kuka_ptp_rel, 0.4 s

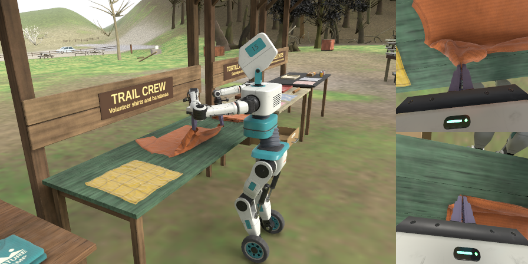R joints 88 42 -95 90 97 -91 48, 454 -226 888, -20 0 -98, 1 100 0, 3. L joints 85 50 -74 106 90 -102 55, 448 233 980, 1 0 -100, -2 -100 0, 4. Torso joints 362. Base. Camera -664 2060 1654, 48 -82 -31, -86 -50 -2

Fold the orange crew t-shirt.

R: PTP_REL {A1 -0.45, A2 6.54, A3 -0.08, A4 14.38, A5 -5.01, A6 4.08, A7 7.97}
R: GRIP(1.1)
L: PTP_REL {A1 -2.83, A2 7.63, A3 1.57, A4 16.21, A5 2.11, A6 1.10, A7 8.60}
L: GRIP(0.0)
